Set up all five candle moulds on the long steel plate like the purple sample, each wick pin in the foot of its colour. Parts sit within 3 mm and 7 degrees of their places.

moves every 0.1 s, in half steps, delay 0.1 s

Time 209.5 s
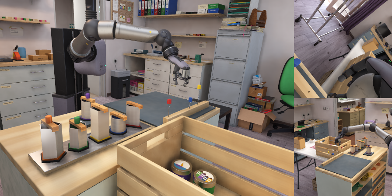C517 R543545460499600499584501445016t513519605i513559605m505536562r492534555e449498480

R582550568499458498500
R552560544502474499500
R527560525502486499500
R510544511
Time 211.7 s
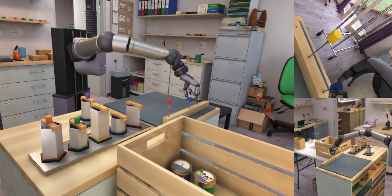C517 R554565469499600499593500463008t513526605i513555605m505536562r492534555e459508483

Ri500497501
Ri500495500
Rt500503499i500496499
R499496503t500507497i501492497m500500498r500500499
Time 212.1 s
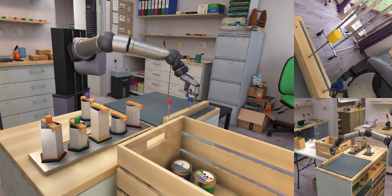C517 R554565469499600499593500463004t513528605i513553606m505536562r492534555e459508483

R499486503t501511496i502490496m500500497r500500497
R499468503
R497442503t501511497i501490497m500500497
R494420500m500500497r500500498
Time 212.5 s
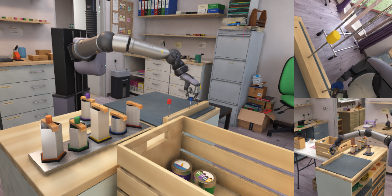C517 R554563469499600499593500463003t513529604i514552605m506536559r492534553e458507483

R477412487500498500500r500500498
R452414470500494500500m500500497r500500498
R416428444500490500500
R386444422500486500500m500500497r500500498e386488430
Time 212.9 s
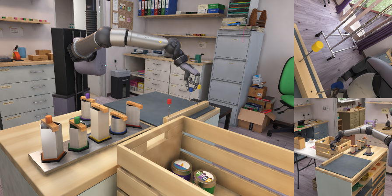C517 R550550466499600499593500464003t513529604i513552605m506536556r492534550e452501480

R361456407500482500500
R351460400502480499500
R346462398502478499500m500501499r500501498
R346462398502478499500
